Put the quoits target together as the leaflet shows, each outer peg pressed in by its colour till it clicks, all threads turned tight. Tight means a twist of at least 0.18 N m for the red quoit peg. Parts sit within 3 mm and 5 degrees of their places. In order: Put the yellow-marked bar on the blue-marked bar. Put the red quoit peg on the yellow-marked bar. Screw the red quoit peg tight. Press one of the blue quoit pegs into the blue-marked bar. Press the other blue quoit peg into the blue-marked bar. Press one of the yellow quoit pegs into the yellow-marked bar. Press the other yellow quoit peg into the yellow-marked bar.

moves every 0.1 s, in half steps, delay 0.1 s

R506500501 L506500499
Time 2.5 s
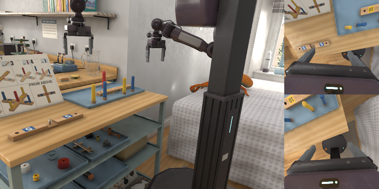C517 R525544580501600502580498561110e612522562 L428531507499600500580501560110e470426455

R504504500
R507510509500500502500
R513518522502500502500
R520528535503498504500e493498505
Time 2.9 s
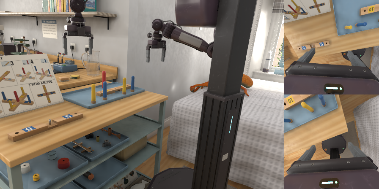C517 R527546583500600502580499561110e614522562 L428532507500600500580500560110e470426455

R529538546505498507500e504500500
R539548557505498507500e514502502
R550556569507496507500e526502505
R563560576511492507500e537500507
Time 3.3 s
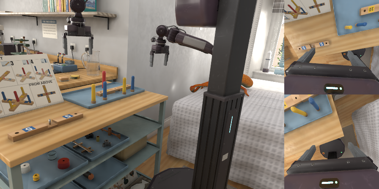C517 R534556595496600507578499562110e622522559 L428532507500600500580500560110e470426455

R579562580513490508500e550498506
R595562582513488508500e558496507
R611558582513486506500e569490510
R624552577514482504500e579484514
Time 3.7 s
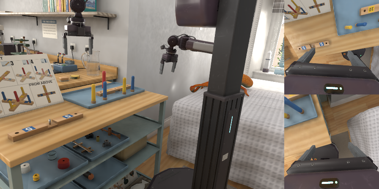C517 R555570613490598516572496569110e637521554 L428532507500600500580500560110e470426455

R636544571514476502500e587478517
R650538562512472499500e593472515
R661532552509470495500e593462511
R670526541505470491500e588456507
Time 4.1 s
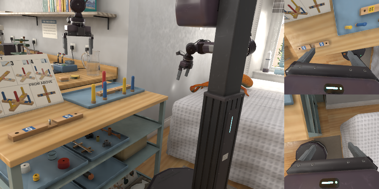C517 R587578625487597522557489581110e656514554 L428532507500600500580500560110e470426455

R677518532499470488500e580452502
R683510520495470487500e571450496
R684502510491474489500e561450493 L504500500
R681496504487480488500e553452494
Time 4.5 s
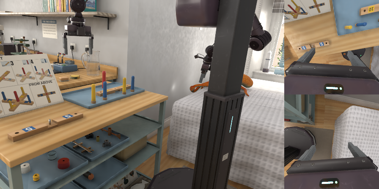C517 R627580630491598517537488592110e673503555 L428532507500600500580500560110e470426455

R675488499487484488500e547452494
R668482496487490490500e541452493
R664480492487498490500e537454490
R654480490489504491500
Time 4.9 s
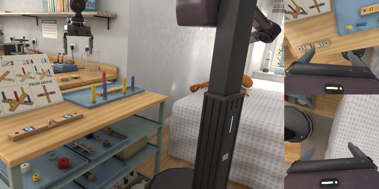C517 R664575629497600507529494595110e683492556 L428531507500600500580500560110e470426456

R640482489491508493500
R622486489493510495500
R600490488494510497500
R576492491496508498500
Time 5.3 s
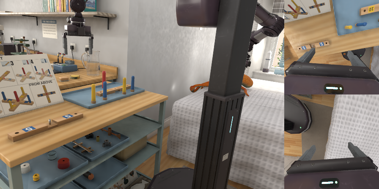C517 R690570626500600502535498594110e687485558 L428531507500600500580500560110e470427456

R553496494498506498500
R531500498
R514504500
hold
